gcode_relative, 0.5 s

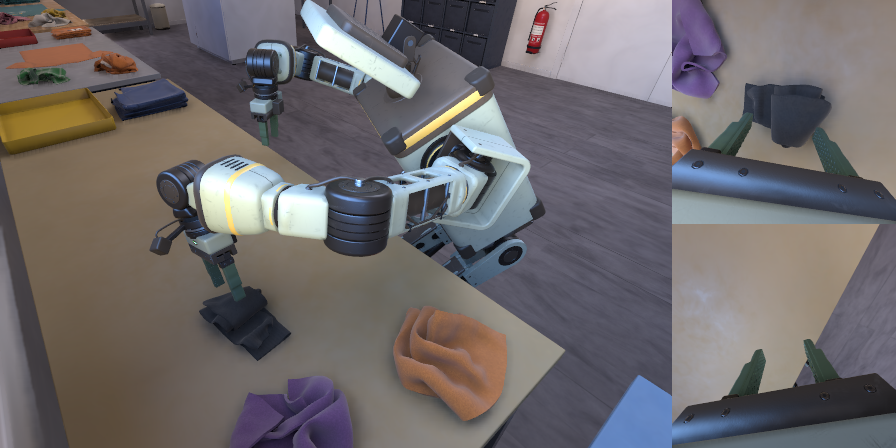R 469 -200 134, 1 0 -100, -45 -89 -1, 54. L 576 338 82, -19 30 -93, 50 -79 -35, 84. Base. Camera 461 872 626, -14 -78 -61, -98 17 0

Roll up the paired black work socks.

T2 G91 G1 X0.6 Y-4.3 Z-28.1 A-0.2 B-0.6 C-1.2 S94.5
